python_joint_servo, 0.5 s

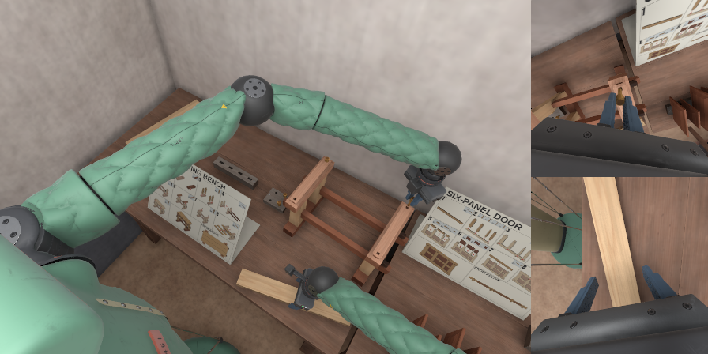R joints 76 41 -120 119 -111 47 146, 504 -84 59, -13 28 -95, 90 43 0, 78. L joints 92 1 -108 62 100 -75 35, 903 -176 305, 0 0 -100, -39 -92 0, 14. Torso joints 878. Base. Camera 234 -222 1193, 38 40 -83, 71 -70 -1
right.servo_j([1.329, 0.717, -2.100, 2.072, -1.929, 0.817, 2.556])
right.gripper.move(0.078)
left.servo_j([1.609, 0.025, -1.887, 1.078, 1.753, -1.305, 0.618])
left.gripper.move(0.014)
torso.move(0.878)
base.move(0.000, 0.000, 0.000)

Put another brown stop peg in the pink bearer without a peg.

right.servo_j([1.309, 0.709, -2.099, 2.054, -1.942, 0.810, 2.556])
left.servo_j([1.600, 0.023, -1.885, 1.072, 1.754, -1.308, 0.613])
left.gripper.move(0.000)
